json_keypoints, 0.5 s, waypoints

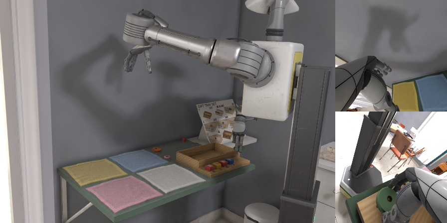R 261 -427 97, 0 0 -100, -17 99 0, 59, tips 12 12 134, 26 87 135, 7 87 135, -11 47 60. L 675 -17 528, 0 0 -100, -100 0 0, 104, tips 9 10 133, 25 -112 135, 6 -113 135, -11 -113 131. Base. Camera -195 1266 669, 47 -86 -22, -87 -49 4
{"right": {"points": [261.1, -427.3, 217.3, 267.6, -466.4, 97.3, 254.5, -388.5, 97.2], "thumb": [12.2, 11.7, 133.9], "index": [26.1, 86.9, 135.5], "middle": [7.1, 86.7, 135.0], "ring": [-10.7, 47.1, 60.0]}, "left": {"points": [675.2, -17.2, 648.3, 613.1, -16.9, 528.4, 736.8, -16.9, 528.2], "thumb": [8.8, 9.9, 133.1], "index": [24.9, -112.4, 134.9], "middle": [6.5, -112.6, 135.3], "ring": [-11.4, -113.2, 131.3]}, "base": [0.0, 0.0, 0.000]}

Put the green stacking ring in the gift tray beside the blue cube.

{"right": {"points": [261.6, -427.1, 210.6, 266.9, -458.8, 90.7, 256.3, -395.7, 90.5], "thumb": [12.2, 33.7, 130.9], "index": [24.8, 75.3, 134.3], "middle": [6.9, 76.2, 133.0], "ring": [-10.7, 46.5, 60.1]}, "left": {"points": [675.1, -17.0, 648.3, 613.1, -16.9, 528.4, 736.8, -16.9, 528.2]}, "base": [-0.2, 0.0, 0.000]}
